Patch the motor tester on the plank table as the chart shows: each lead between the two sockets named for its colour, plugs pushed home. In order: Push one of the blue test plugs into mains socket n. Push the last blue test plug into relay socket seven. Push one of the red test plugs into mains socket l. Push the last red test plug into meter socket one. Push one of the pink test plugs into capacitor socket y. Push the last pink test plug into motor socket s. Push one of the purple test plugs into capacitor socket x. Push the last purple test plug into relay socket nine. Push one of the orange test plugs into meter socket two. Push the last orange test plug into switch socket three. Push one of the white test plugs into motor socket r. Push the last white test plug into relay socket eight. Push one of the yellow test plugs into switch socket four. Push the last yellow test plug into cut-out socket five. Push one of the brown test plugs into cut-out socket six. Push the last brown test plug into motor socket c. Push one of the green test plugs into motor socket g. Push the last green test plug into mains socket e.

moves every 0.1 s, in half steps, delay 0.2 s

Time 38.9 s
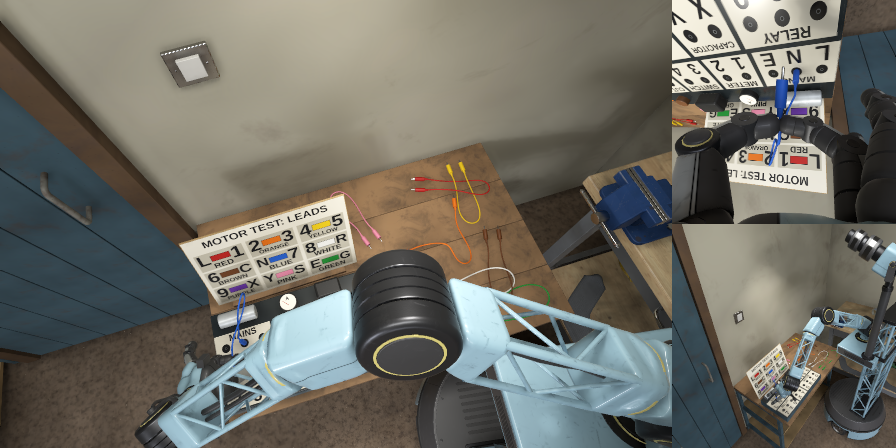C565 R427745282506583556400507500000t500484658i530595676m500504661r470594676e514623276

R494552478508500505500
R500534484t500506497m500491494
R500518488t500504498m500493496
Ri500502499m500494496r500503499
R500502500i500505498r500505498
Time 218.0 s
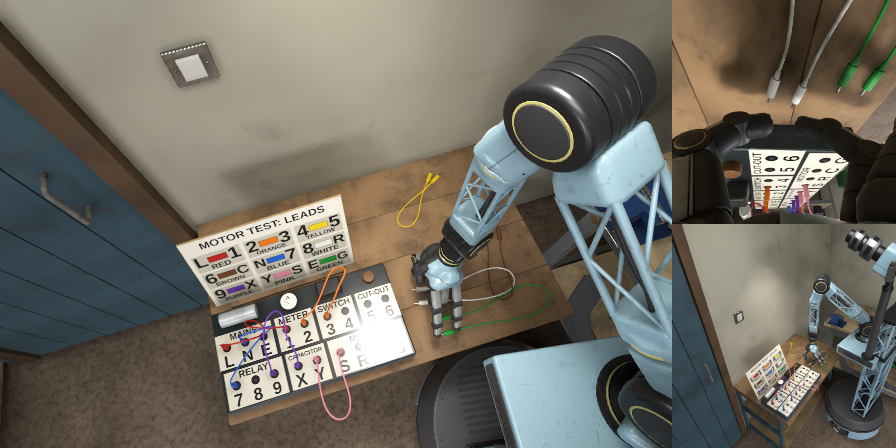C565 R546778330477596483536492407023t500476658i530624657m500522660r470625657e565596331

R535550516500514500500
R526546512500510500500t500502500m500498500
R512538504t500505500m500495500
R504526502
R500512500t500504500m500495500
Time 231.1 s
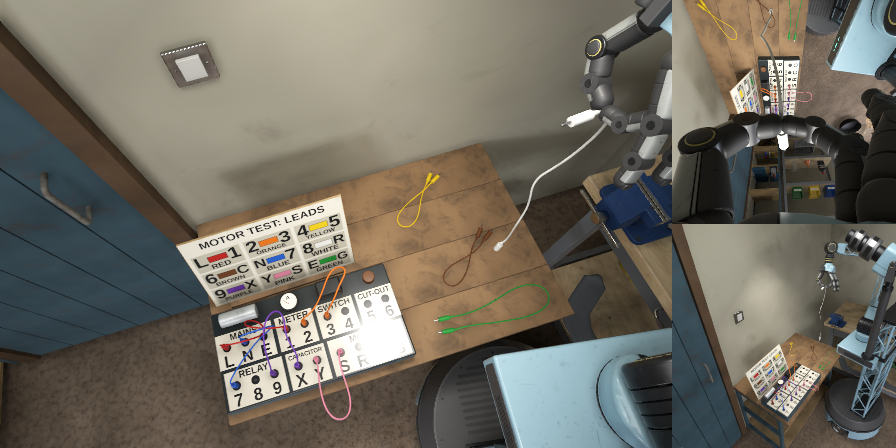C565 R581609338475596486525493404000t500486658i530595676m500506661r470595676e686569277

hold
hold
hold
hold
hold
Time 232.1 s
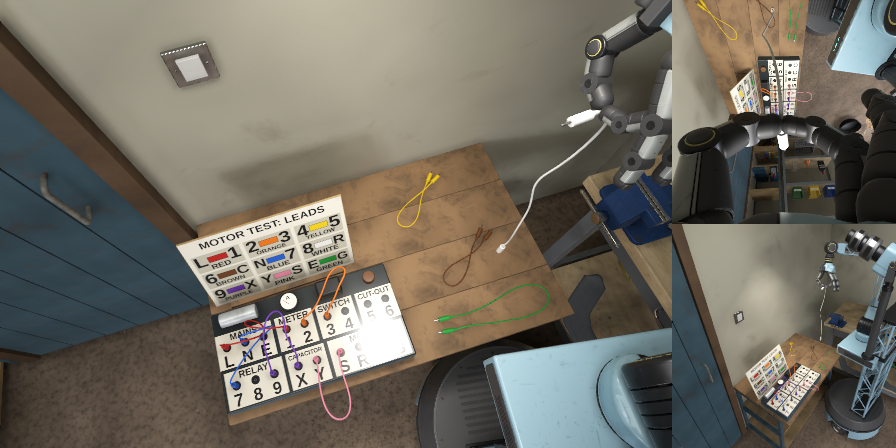C565 R581609338475596486525493404000t500486658i530595676m500506661r470595676e686569277

hold
hold
hold
hold
hold
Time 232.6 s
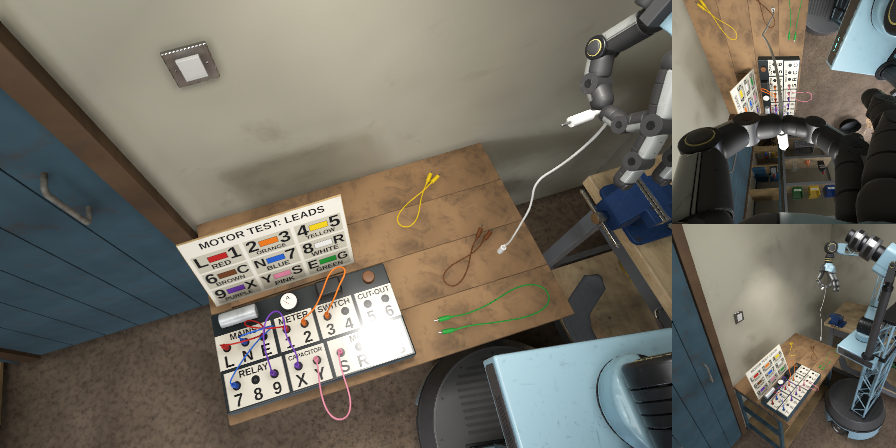C565 R581609338475596486525493404000t500486658i530595676m500506661r470595676e686569277

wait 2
R500498500501500497500
R500496500
R497496499502500496500
R498496501502500496500
R498498504502502496500
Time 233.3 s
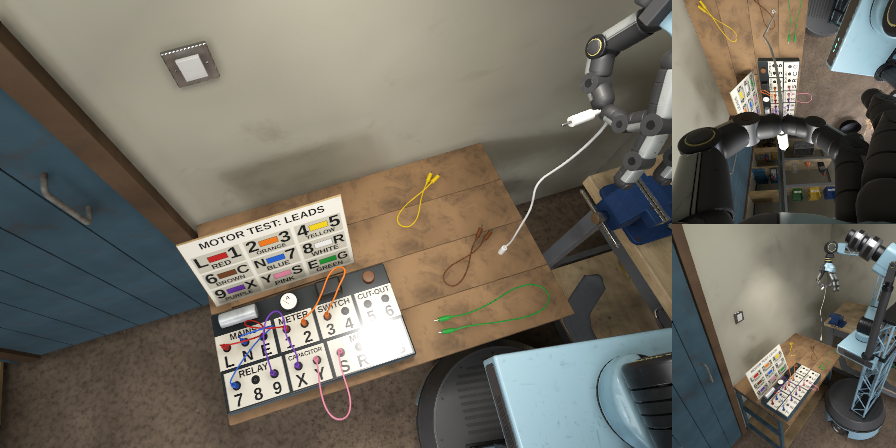C565 R581608338476596486525493403000t500486658i530595676m500506661r470595676e685569277

R494500506501502495500
R491504508503500493500
R488508512504500495500
R489510513504502495500
R489512516501502495500t500505498i500499501m500491495r500499501
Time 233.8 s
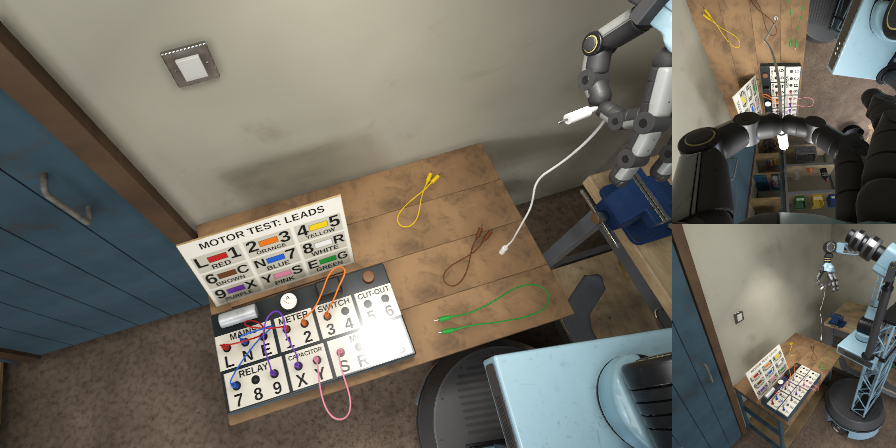C565 R580608340480597489524494403000t500486658i530595676m500506661r470595676e681567277

R484516519501502495500t500503498i500501500m500494496r500501500e467484499
R479520524504502495500i500503499r500504499e464484498
R480522526504502495500i500505498r500505497e464484503
R477526528504502495500t500504498m500493496r500504498e461484505
R475530532504502495500i500503498e455484503
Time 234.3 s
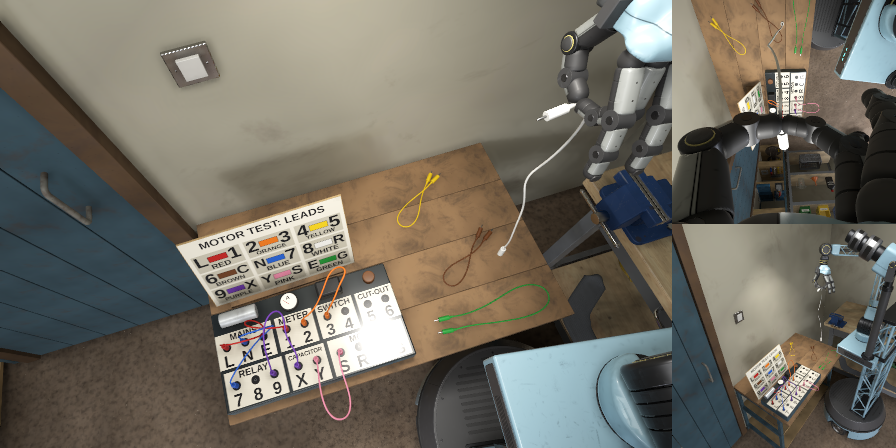C565 R576612345485598491522495403000t500486658i530596676m500506661r470596676e674563277

R473532533504502495500r500502499
R470534536504502495500i500499500m500492495r500499500
R470536539504502495500t500505498i500498501m500491495r500497501
R470536539504502495500t500506497i500496502m500490494r500496502e431482497
R470534539506504494500r500497502e424482494
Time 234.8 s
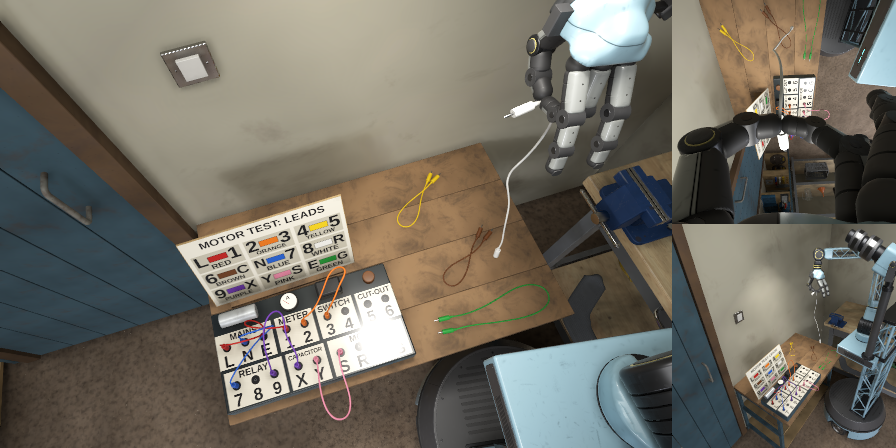C565 R570621354490599494520496402000t500486658i530600674m500506661r470600674e661559279

R470534536504504495500t500507496m500488492e424484494
R475532532504502495500i500498501r500498501
R481526523
R484520519503500498500m500488493
R486520520503502498500
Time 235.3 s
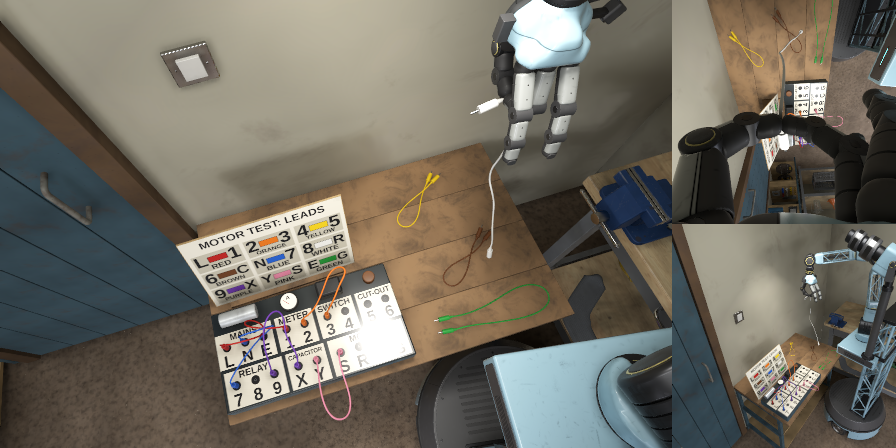C565 R562631364495600496518497402000t500486658i530596676m500506661r470596676e641555279

R485522521503502498500t500505497i500499501m500491494r500499500e503508536
R485522521503502498500t500503498i500501500m500494496r500501500e516512551
R486526523i500503499r500503498
R485528521502502499500i500505498r500505498
R482528517502502496500i500505497r500505497
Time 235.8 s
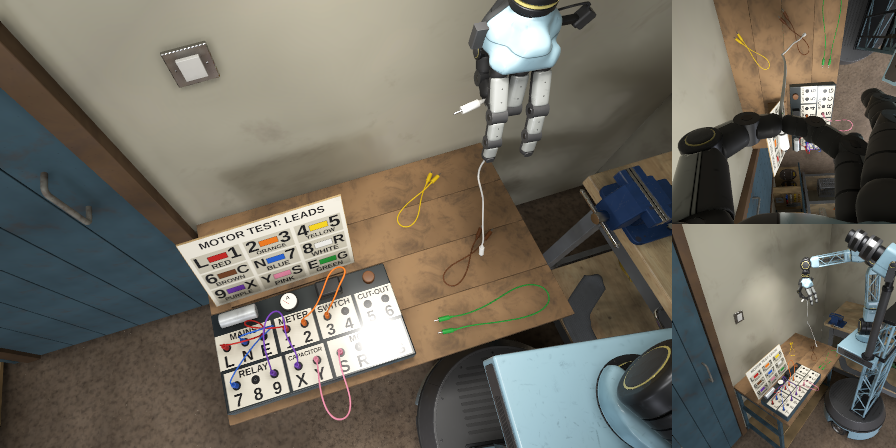C565 R558637369497600498517499401000t500486658i530595676m500506661r470594676e638556286

R486526515r500504498
R489526513502500499500r500503498
R495526510502500499500r500502499
R495524508i500501499
R495522503i500501499r500501500
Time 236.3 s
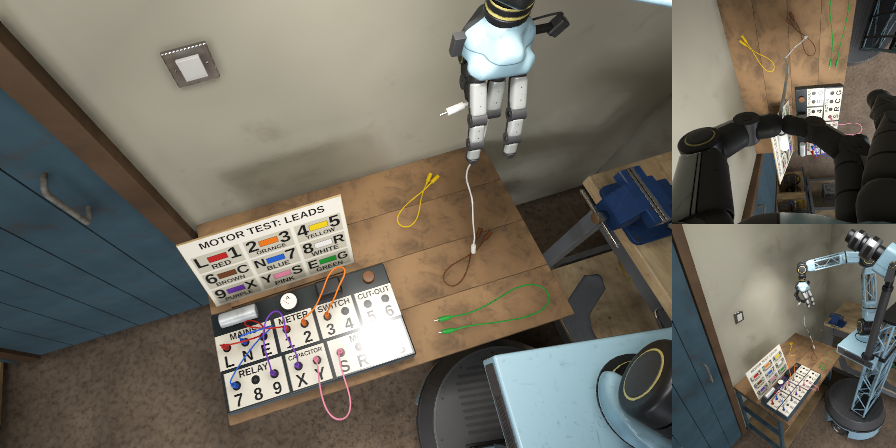C565 R554644374499600499515499401000t500486658i530601673m500506661r470600673e639559297

R494524494502502499500
R487526482i500501500
R469532460502500496500e472492484
R455538441500500493500e460492484
R443540425501500490500t500504498m500493496e460496491
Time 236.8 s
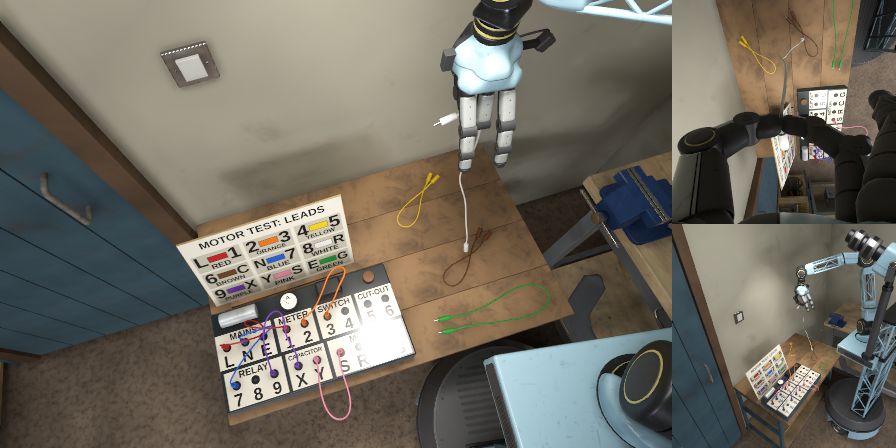C565 R552651374501600500515500401000t500486658i530602672m500506661r470602673e638560300

R441544421501500490500i500497501m500492495r500498501
R448548424501502490500t500505497i500495502m500491494r500496502
R452552431501502490500t500506497i500495503m500490494r500495503
R458556437501500490500i500496502m500489493r500495502
R464560444502500487500t500507496
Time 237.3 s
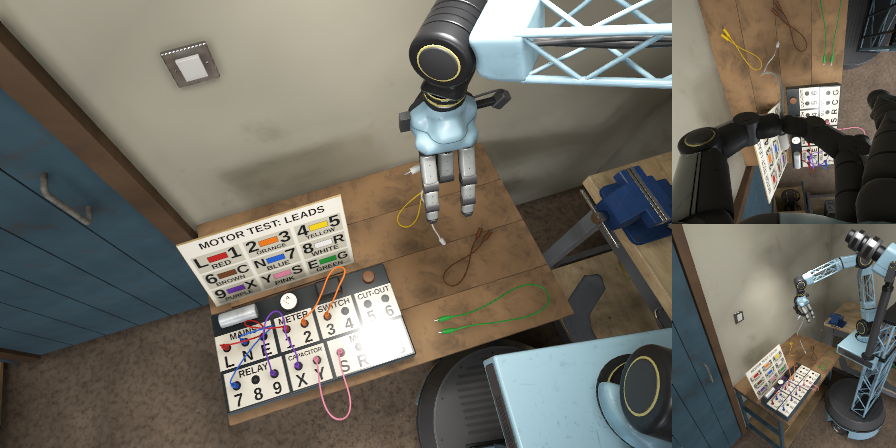C565 R538663355510600501514500401000t500486658i530600674m500506661r470601673e627559299

R465564446502500487500i500497501r500497501
R466566448502500487500
R469566449501500486500m500488493
R470568450501500486500
R470572450501500486500m500489493
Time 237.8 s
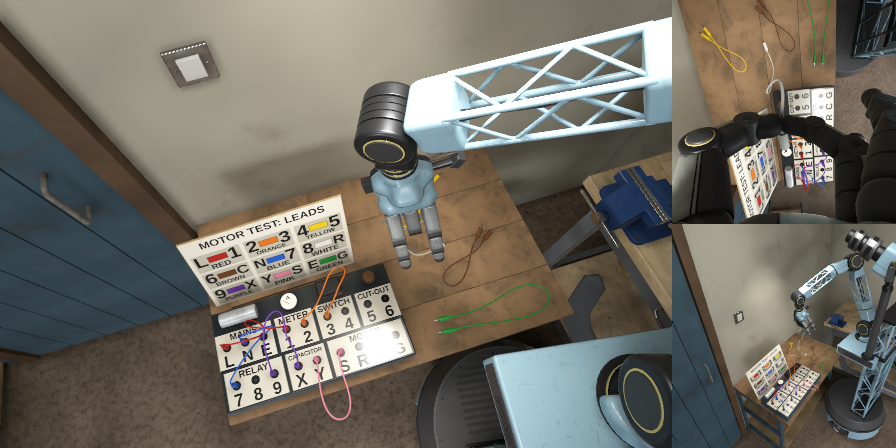C565 R527680339522598503513500401000t500486658i530595676m500506661r470595676e614564310

R473578446502500485500
R472580445502502485500
R474588441502502485500
R482600439503500482500
R490610436502500480500
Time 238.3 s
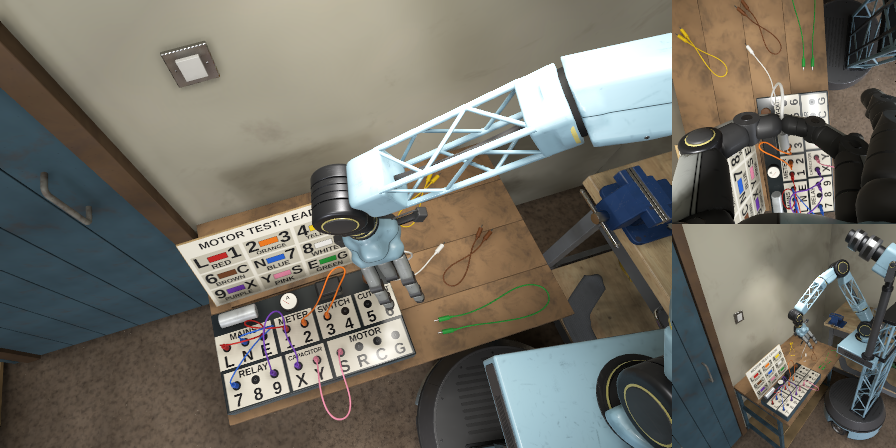C565 R520701325536593504513500401000t500486658i530595676m500506661r470595676e593575323

R494618436502500480500e389584529
R500622434502500480500e389592520
R503622435502500480500e390596510
R500614442503500482500e398596501
R495602452503500486500e413590494
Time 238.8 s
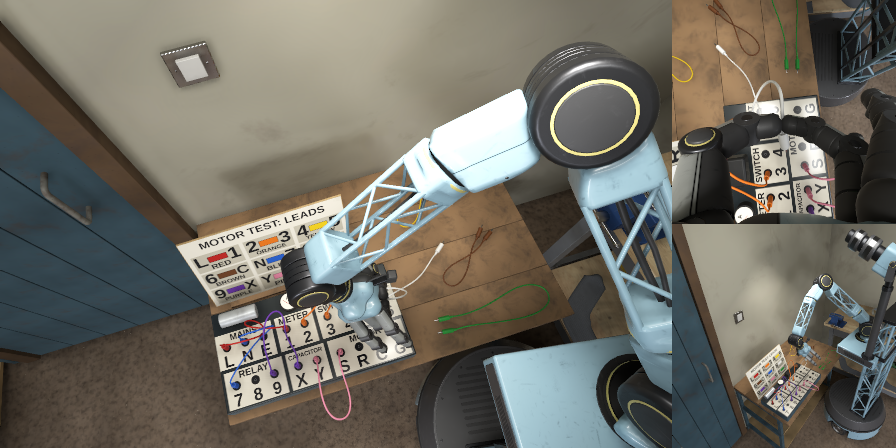C565 R517731308554584506512500401000t500486658i530595676m500506661r470595676e563597330

R485586463502500492500
R476568475
R476550484500500500500
R482534490
R488518496t500506497m500490494
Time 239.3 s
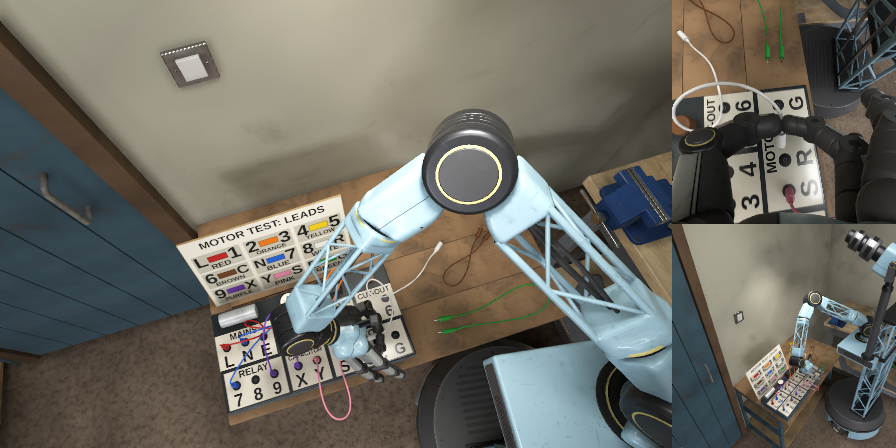C565 R514757296564576508512500401000t500486658i530595676m500506661r470595676e540620329

Rt500504498m500493496
Ri500503499r500503499
Ri500505498r500505498
Ri500506497r500505497
Rr500504498
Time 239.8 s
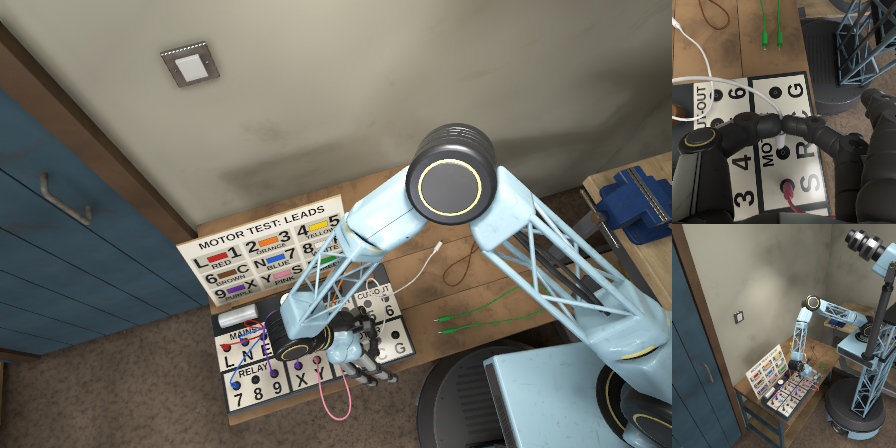C565 R511762295564577508512500401000t500486658i530595676m500506662r470595676e536625328

R500500500i500503498r500503498
R498506497i500502499
R499512494r500502499
R498518492
R496524493
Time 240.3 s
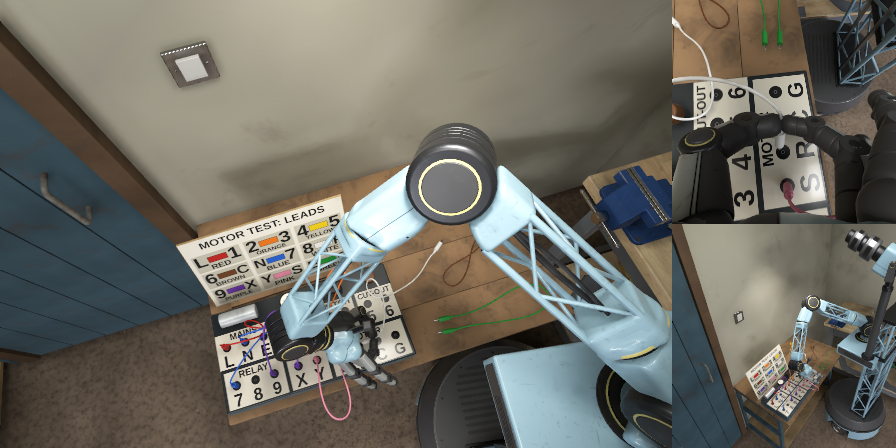C565 R511763295564577508512500401000t500486658i530601673m500506662r470601673e536625328

R497524495
R496518498
R492506498
R484500496
R476498496
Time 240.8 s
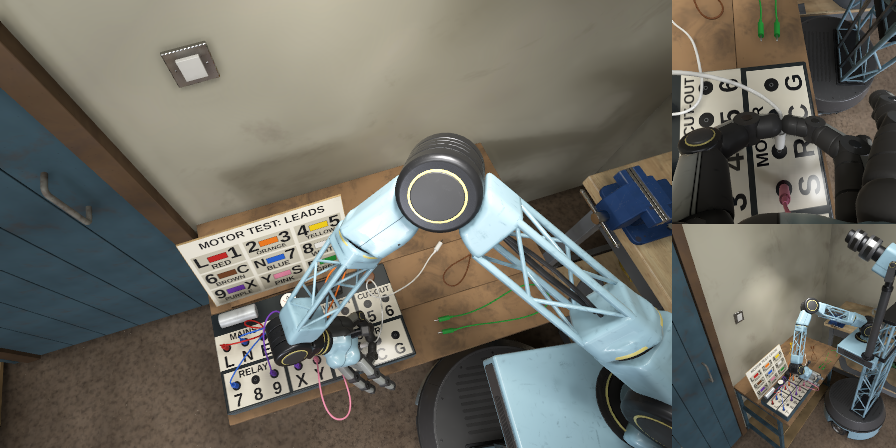C565 R510768293564576508512501401000t500486658i530602673m500506661r470603672e533629328

R475500497m500492495r500499501
R473502498i500498501m500491495r500498501
R475506497t500506497m500490494r500497502
R483512499i500497501
R493514500i500498501m500489494r500497501
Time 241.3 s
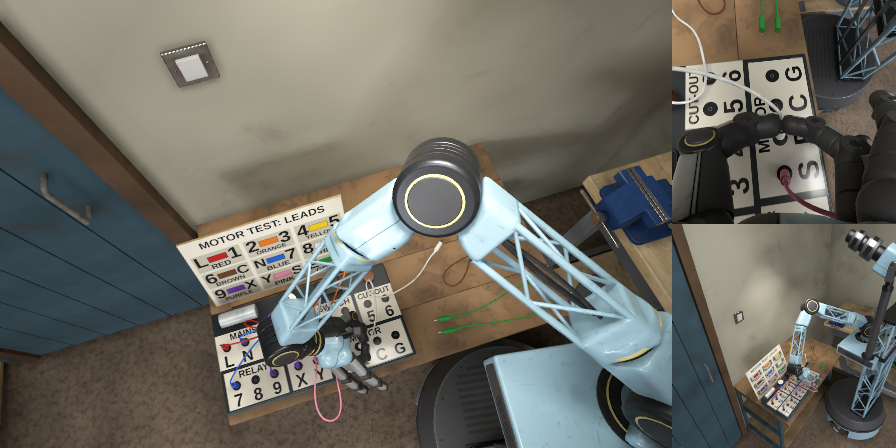C565 R505766293564577508512501401000t500486658i530602673m500506661r470602673e531630326

R497512499t500507497i500497502m500488493r500497501
Ri500497502r500496501
Ri500496502r500497501
hold
hold
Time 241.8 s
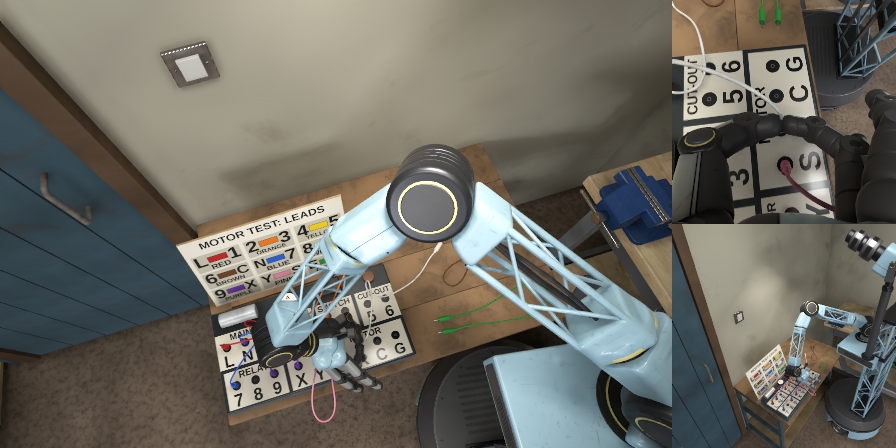C565 R503768292564577508512501401000t500486658i530598675m500506661r470597675e530632325

R502506499
R502512499
R503520501
R504528500
R504532500
R506532499
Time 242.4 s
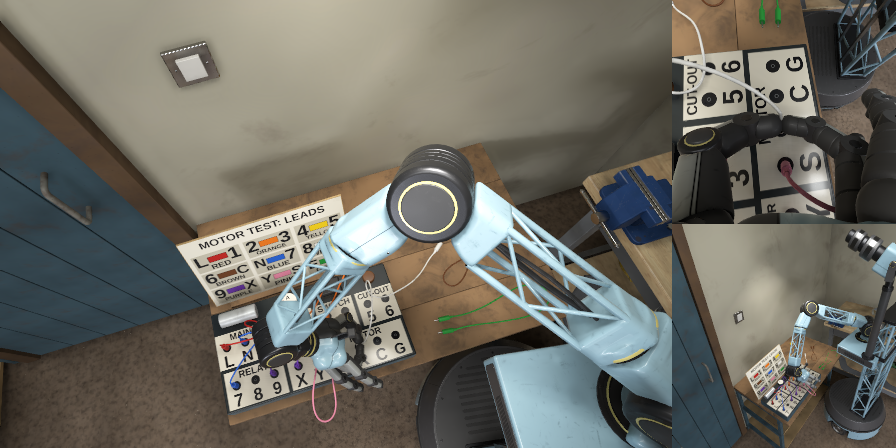C565 R503769293564577508512501401000t500486657i530595676m500506660r470596675e530633325

R508530498
R509528499
hold
hold
hold
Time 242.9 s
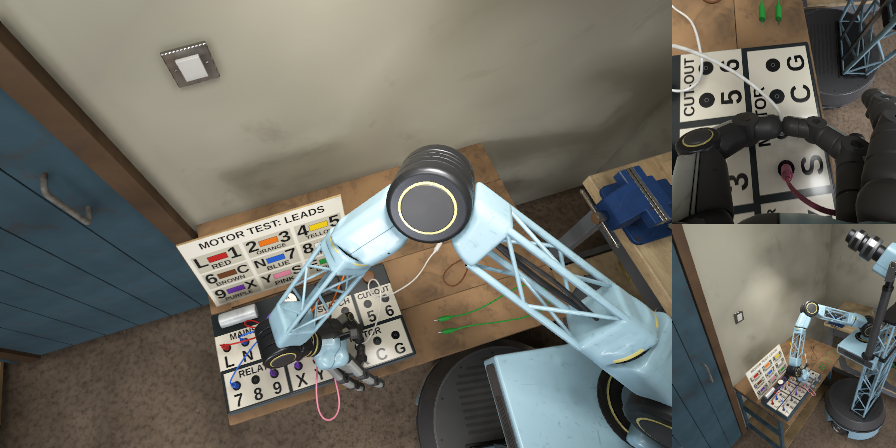C565 R504770293563577509512501401000t500486655i530595676m500507658r470596675e530633325

hold
hold
R506522499m500488496r500499501
R506520499t500503500i500506497m500493498r500506498
R506516499t500497502i500519489m500505501r500518490
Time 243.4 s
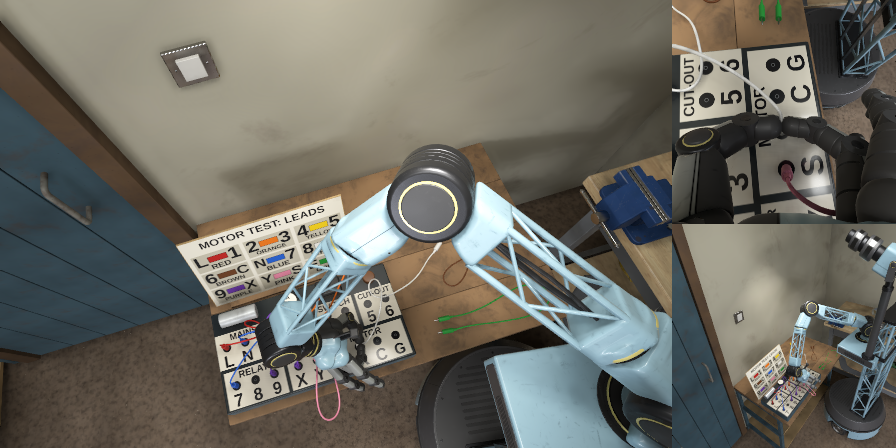C565 R504771293563577509512501401000t500486655i530595676m500507658r470596675e530633325

R506510499t500491503i500520488m500513502
R506504499t500490503i500517489m500515502r500519487e501510509
R503494498t500489504i500513490m500513501r500516488e502504508
R492480498i500510492m500506500r500511492e502494499
R474462499t500498501i500507494m500501500r500506495
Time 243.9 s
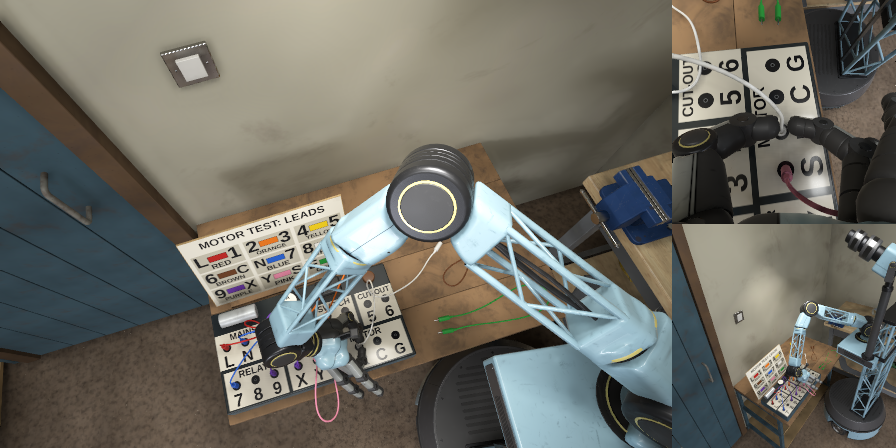C565 R504771293563577508512501401012t500481656i530614665m500517660r470613666e530633326

R456446505i500504497
R447432513500502500500
R455424522505508501500t500501500
R471422534513514506500
R497420546522524510500
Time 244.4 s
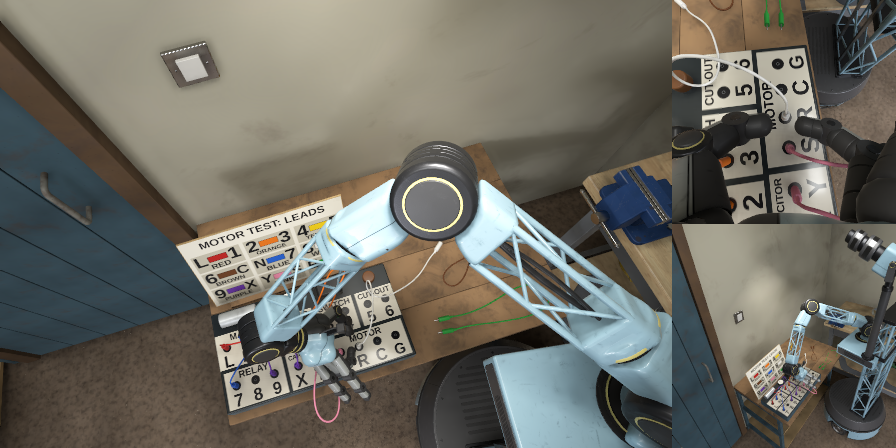C565 R496759294563577508511500401023t500475658i530625657m500522660r470624657e531629324

R525420553529532513500
R547426558534538517500
R558432558535542519500
R564436560533544520500e588400487
R566440560534546522500e591406481
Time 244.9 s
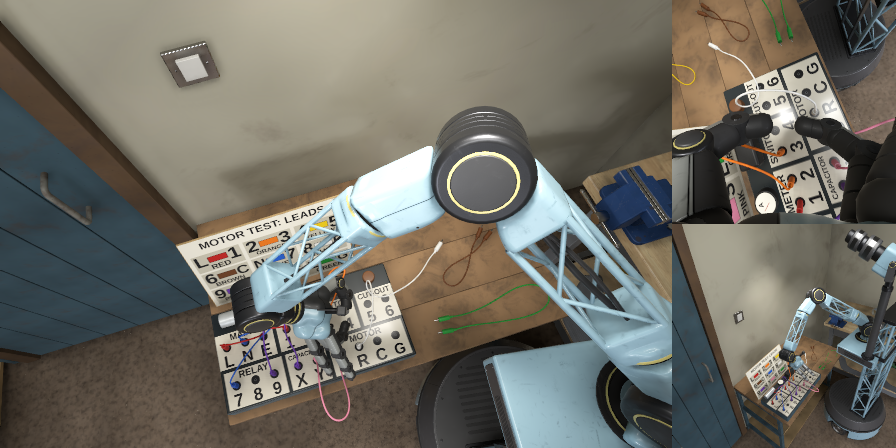C565 R497738306557582510486522404023t500476658i530625657m500522660r470624657e544607322

R569444561534548522500
R573456564532552523500
R573472568532554525500
R573494568530554526500
R571516565529554525500
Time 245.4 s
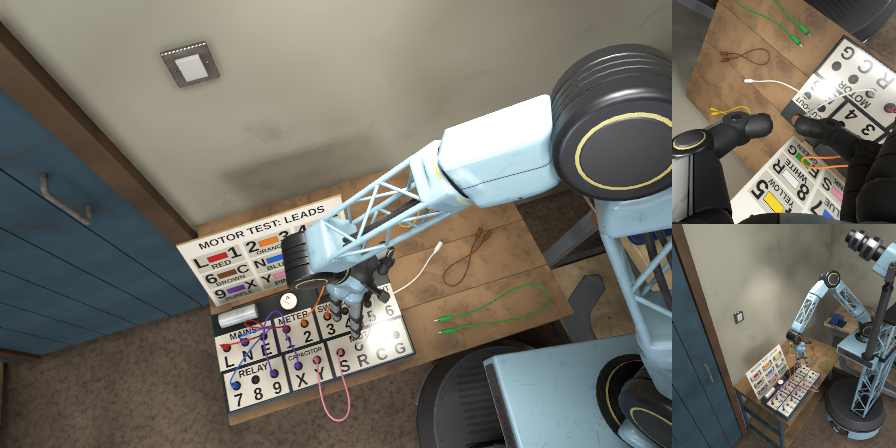C565 R516723323545588515440542432023t500476658i530625657m500522660r470624657e568581315

R569540561526552524500
R566562560524550525500
R565582559523548526500
R562596556520548525500
R558600554517546525500
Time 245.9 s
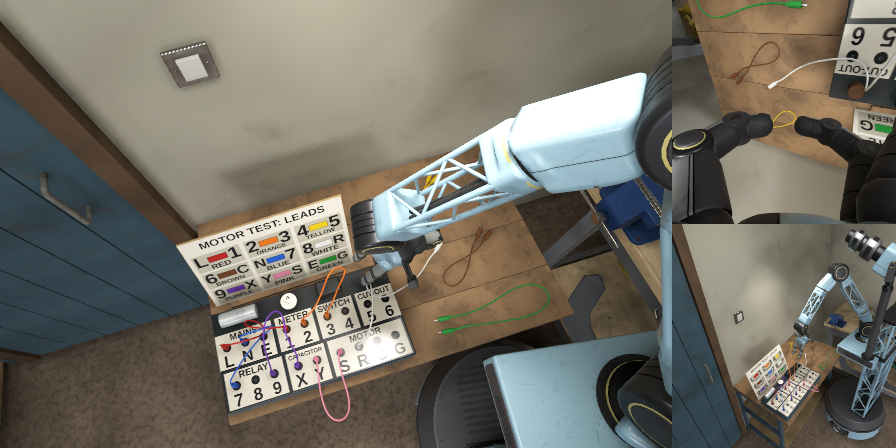C565 R535730341532593519408535483022t500476658i530625657m500522660r470624657e580573310

R556598550516542523500
R552586544513538522500
R543576540511534519500
R538568536510530517500
R527552526508520514500e440534494
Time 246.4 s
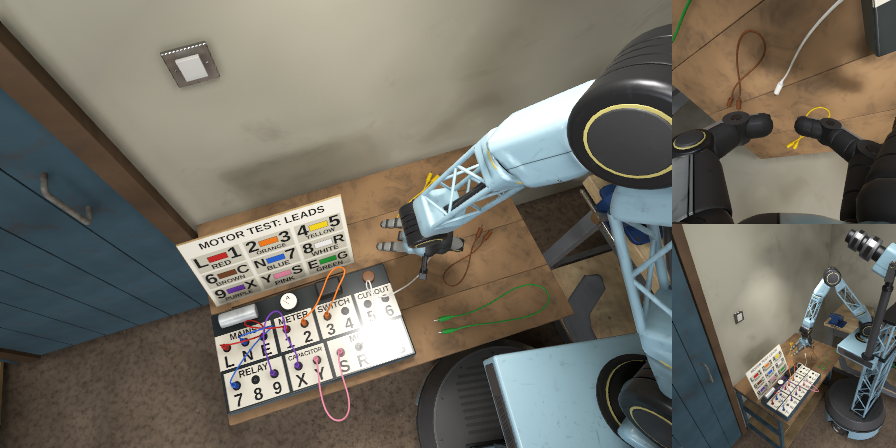C565 R551755355520595523405513529022t500476658i530625657m500522660r470624657e572581317

R515530514505510509500e458522492
R511518510503506505500e465516488
R507516508502506503500e464516482
R507516508502506503500e463518480
R506516510502506503500
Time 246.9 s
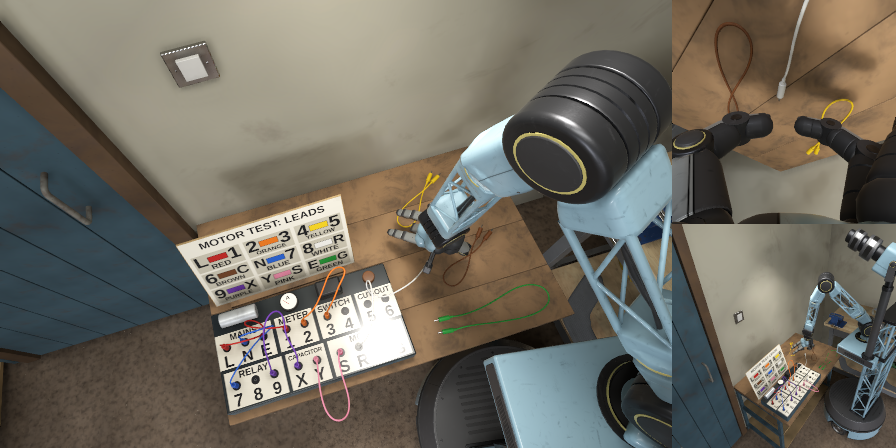C565 R558767361514596525411501546022t500476658i530625657m500522660r470624657e559589317

R508516509502508503500
R512516504501508502500e424536447
R515518498498508501500e411546432
R510514505502508503500e410556428
R508516516506508506500e429554447
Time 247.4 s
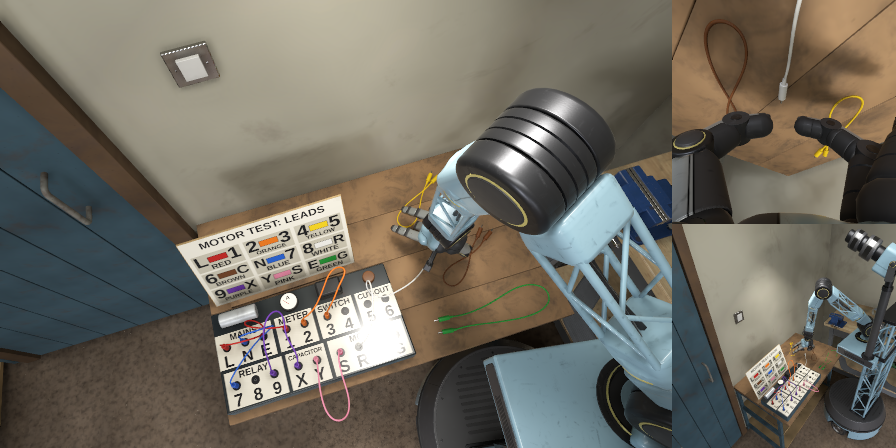C565 R560772363513596525415498552022t500476658i530625657m500522660r470624657e546595310

R510520520507510508500e446552472
R510516513e467538487
R505506504501502502500e484516493
R500500500e494504494
hold
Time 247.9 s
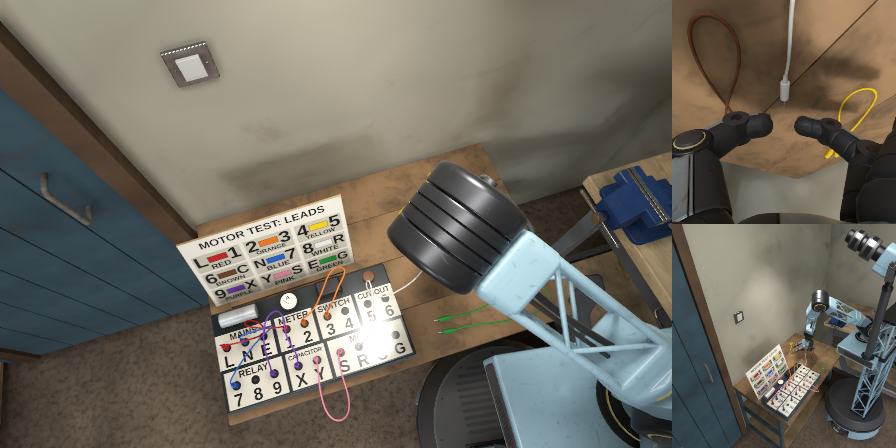C565 R563777366511596526419493559022t500476658i530625657m500522660r470624657e530608300

hold
R496510493500504500500
R489524486500508500500
R478544476500512500500
R474556472500514500500
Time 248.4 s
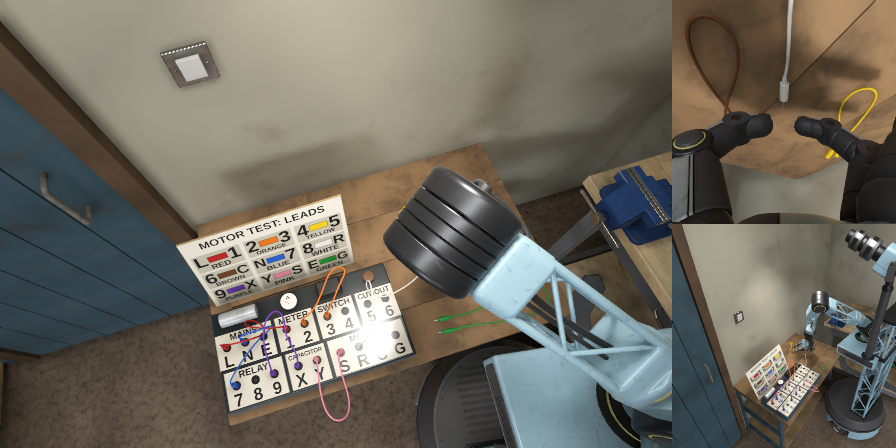C565 R563777365510596527420492560022t500476658i530625657m500522660r470624657e529609299

R480554479500510500500e462556488
R489544490t500502500m500498500e466554486
R495530496t500505500m500495500e476538491
R499516498e488520496
Rm500495500e492514495
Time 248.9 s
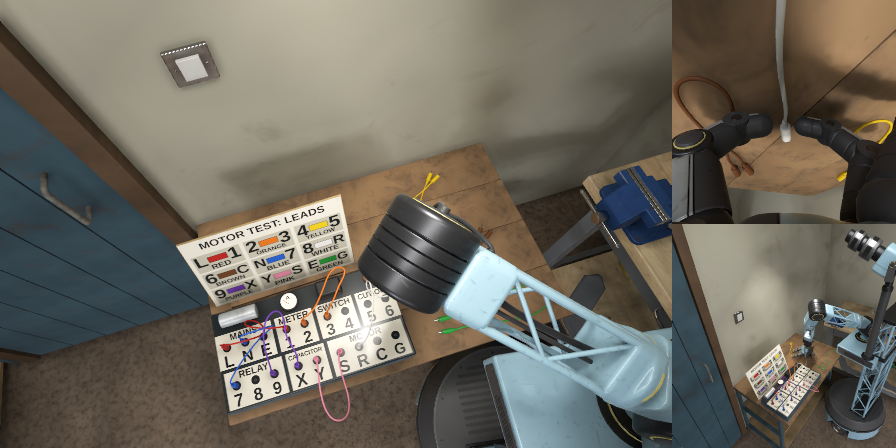C565 R558790360513596525426493567022t500476658i530625657m500521660r470624657e520621297

Rm500495500
Rt500501502m500495500
Rt500502502m500495500
Rt500502502m500495500
Rt500503502m500495500
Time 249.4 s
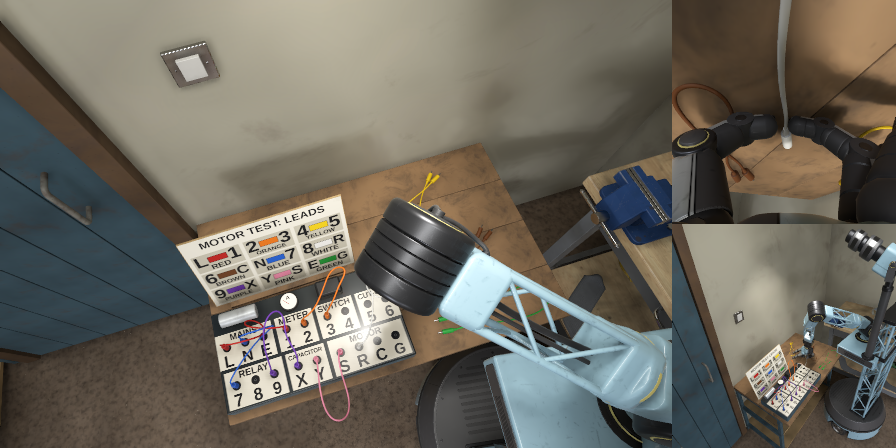C565 R558792360513596525426493567010t500481656i530625657m500514660r470624657e520622298

Rt500503502m500495500
Rm500495500
Rt500503501m500495500
Rt500503501m500495500
R499502503t500499501m500499500
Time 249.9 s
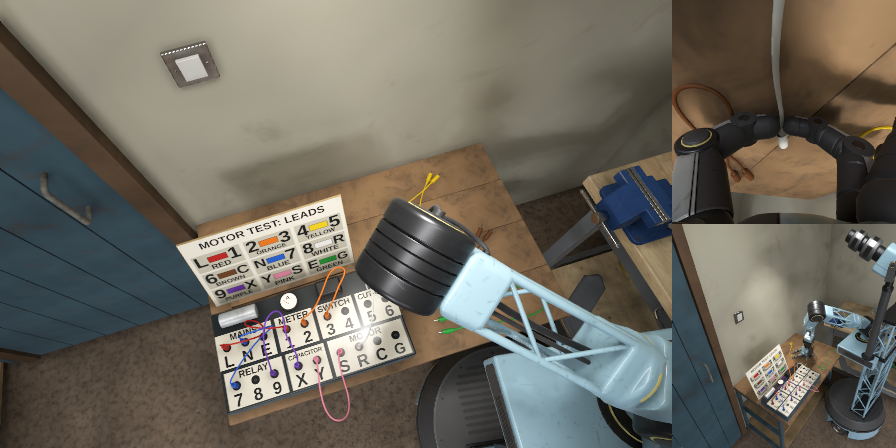C565 R558792360513596525426493567001t500484657i530625657m500508660r470624657e520622298

R499494503t500504498i500497503m500492495r500497503
R499476503t500509496i500493506m500484490r500493506
R500454500t500511494i500493506m500481487r500493506e534444506
R502438499t500507497i500492506m500487492r500492506e554420517
R502434499500502500500t500504499i500492506m500492496r500492506e575410532
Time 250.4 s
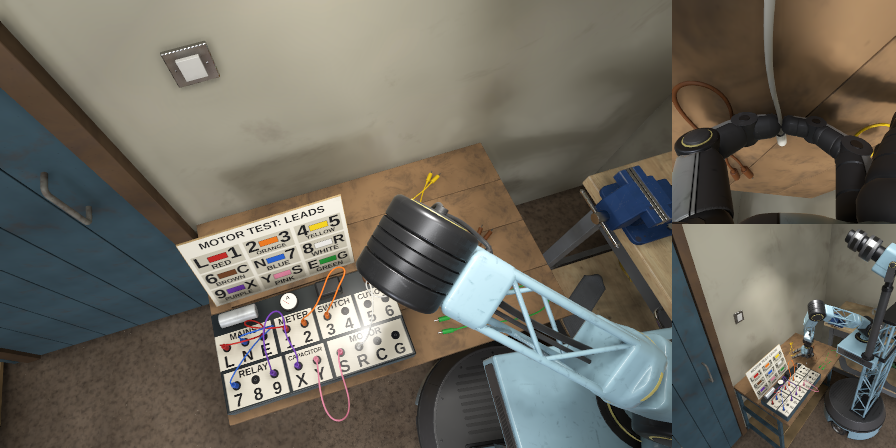C565 R557789360513596525426493567000t500485657i530623659m500506660r470622659e522619298

R501448502t500502500i500492506m500496498r500492506
R501468502i500493505m500495497r500492505
R500486500t500503499i500497502r500496502
Ri500500499
Ri500501499r500501499
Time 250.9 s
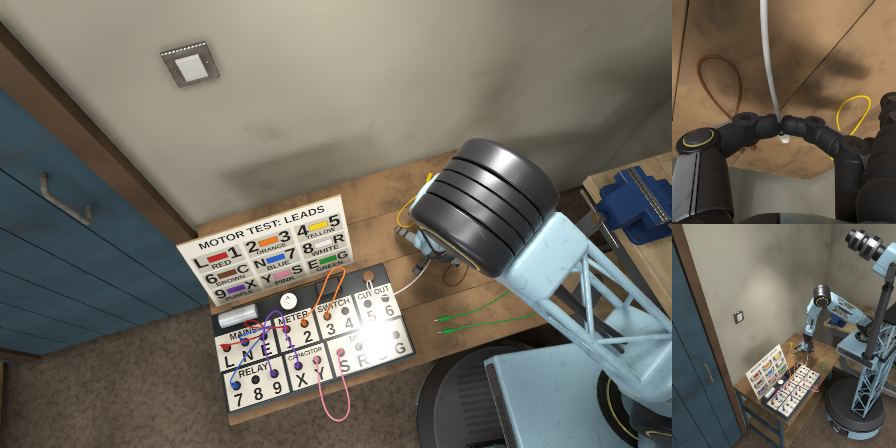C565 R558775360513596526426492567000t500485658i530611668m500506661r470610668e537601303

Ri500500499r500502499
R500498500
R500486500i500499501r500500501
R500472500500498500500i500499501r500498501
R499454498i500497502r500496502
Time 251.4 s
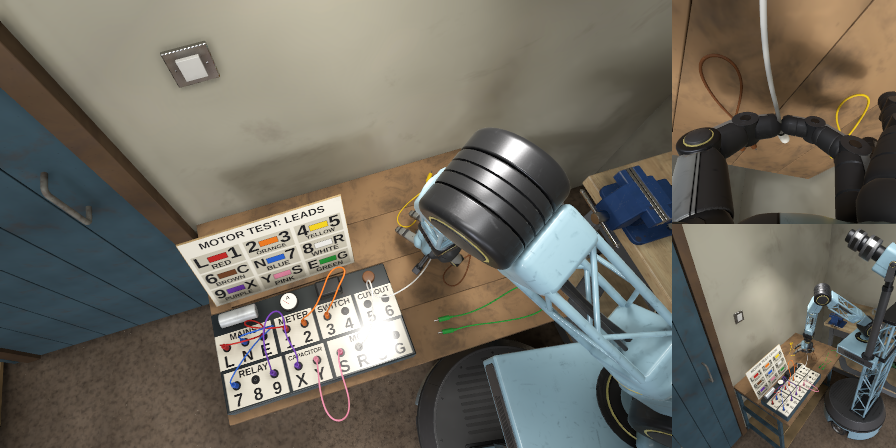C565 R557775360513596525426492567000t500485658i530609668m500506661r470610668e539599305

R499440498499498498500i500496503r500498501e597432530
R497428499499498498500i500496503r500497502e597432514
R494414494499494498500i500497502e595428492
R490400492500492496500i500499500r500499501e591426469
R483398487499486494500i500502499r500501499e581434456
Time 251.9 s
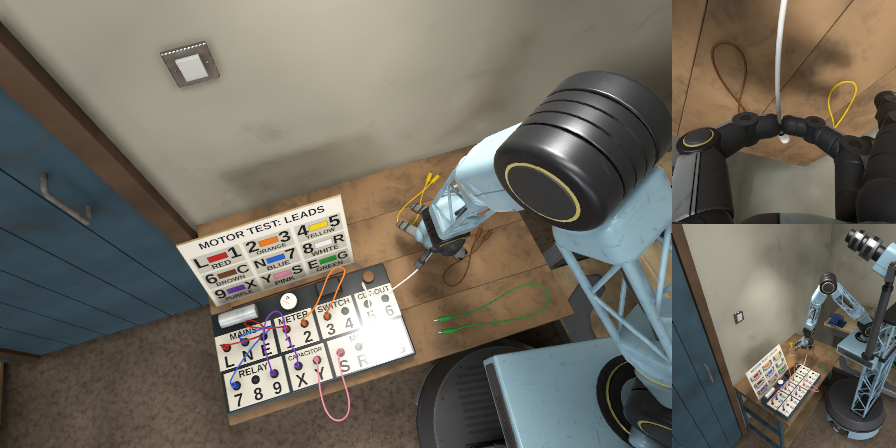C565 R557761360513596526425493566000t500485658i530606671m500506661r470607670e558584309

R469406479497480490500i500504498r500503498e572446457
R455420471496470486500i500504498r500503498
R445434463494462483500i500502498r500503498
R431450455494452478500i500502498
R418466449493444476500r500502499
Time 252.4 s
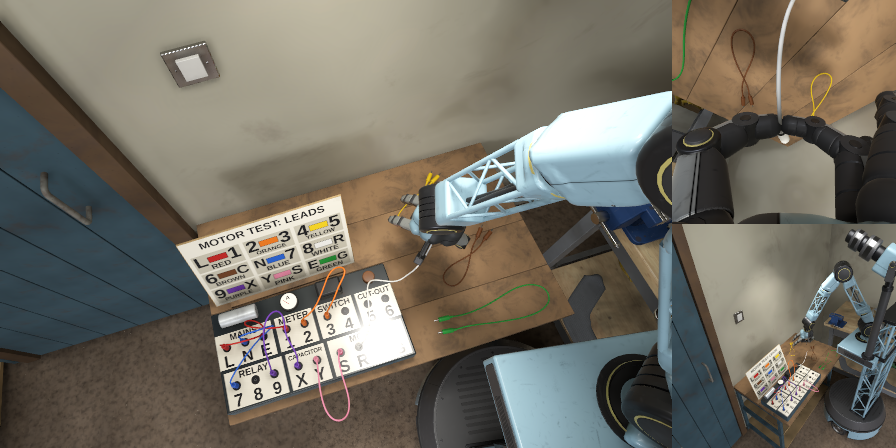C565 R550736355516595527415499552000t500485658i530608670m500506661r470608670e579568298

R406482440491438473500
R400494434489432467500
R393500431488428465500
R392502429486428464500
R394500428483430464500
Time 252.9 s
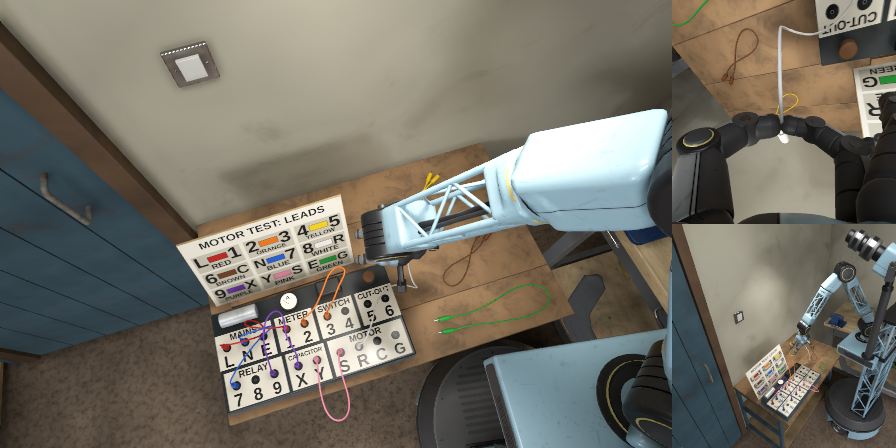C565 R527727340523593530403525499000t500485658i530610668m500506661r470610668e574569294

R393500431481430465500
R393502431481430465500
R395502430480430463500
R394502428479432461500
R392502429477432462500
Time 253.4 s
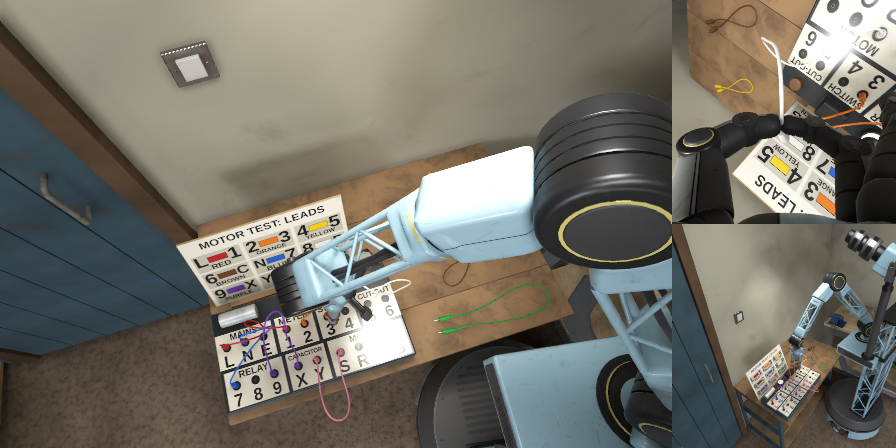C565 R498727322533588534439547436000t500485658i530610668m500506661r470610668e555582297

R393502431475434462500
R393502431474434460500
R393502431474434460500
R396504432474436460500
R406518437474444464500
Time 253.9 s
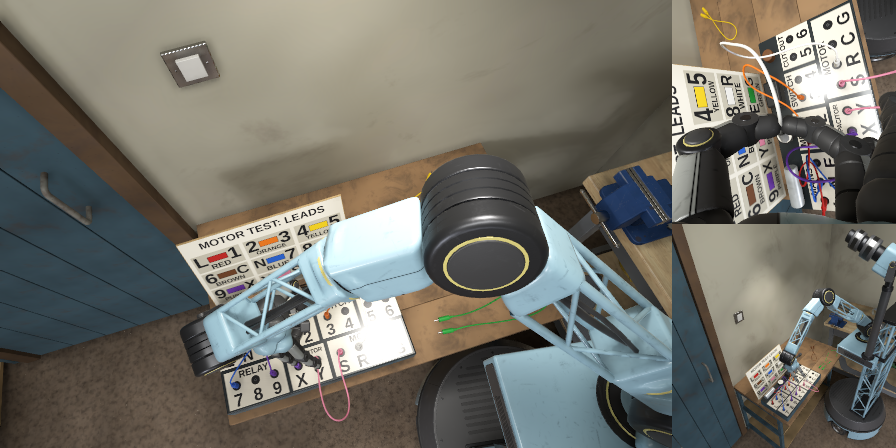C565 R468727303542583537509537408000t500485658i530610668m500506661r470610668e532603297

R420538448477452469500
R441568463484464477500
R460594475491476485500
R475602482496486493500
R486594485499494498500
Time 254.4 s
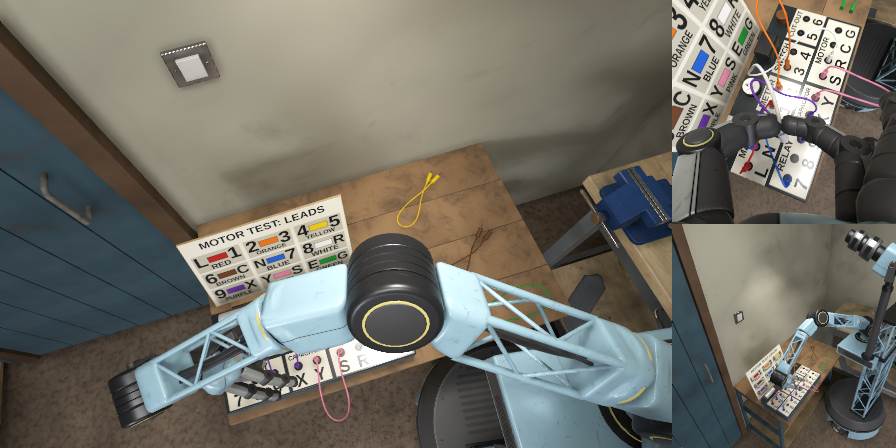C565 R445735287549577540559504419000t500485658i530610668m500506661r470610668e512632287

R490576483
R491560482e487548489
R492540484499498503500
R497524490i500499501r500499500
R499510494i500498501r500498501
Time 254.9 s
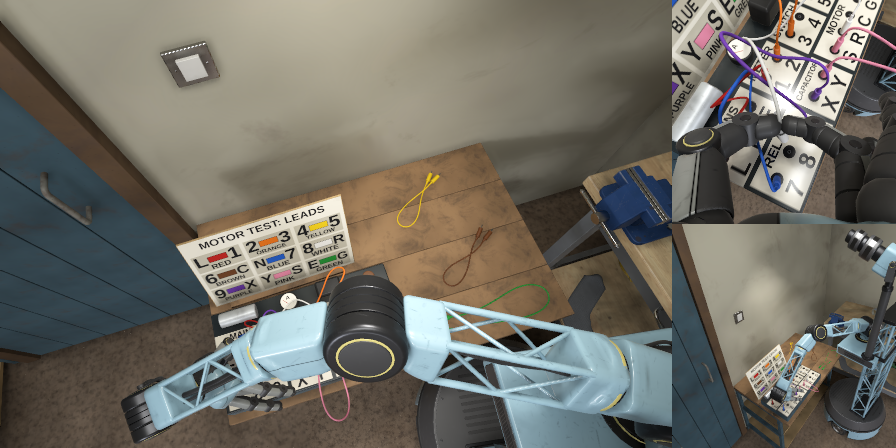C565 R440758282550576541564500423000t500485658i530610668m500506661r470610668e505651281

R499504498i500496503m500494497r500496502
Ri500495503r500495503
Ri500495503
Rr500496502
hold
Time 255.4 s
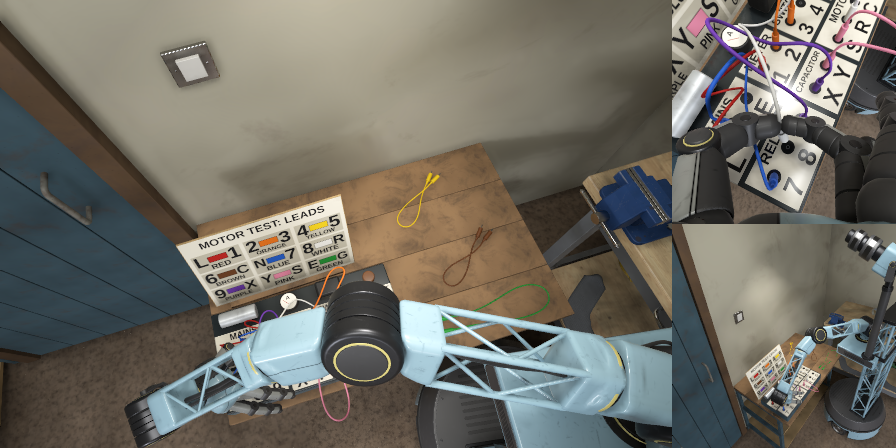C565 R439761280549577541565500424000t500485658i530607670m500506661r470607670e504654280

R502500499i500498501
R501504497
R499510494
R497518490
R498522489
R499520494
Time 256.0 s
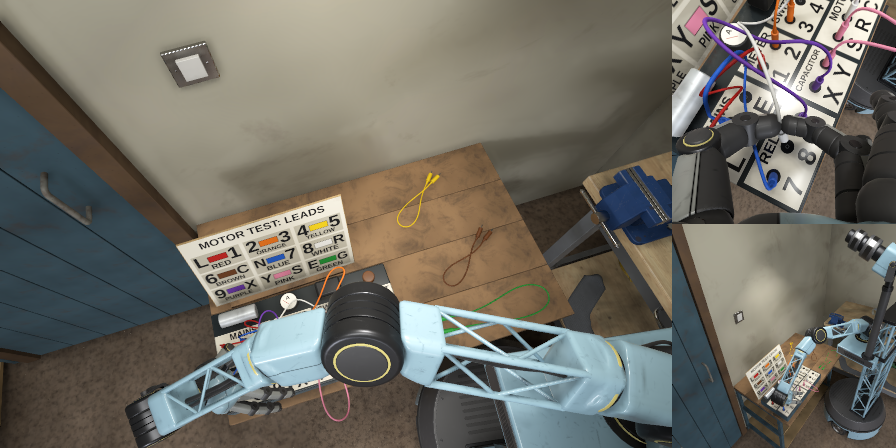C565 R439762280549577541565500424000t500485658i530603672m500506661r470603672e504655279

R500516496
R500512496
R498508492
R495502484
R492502479r500499501
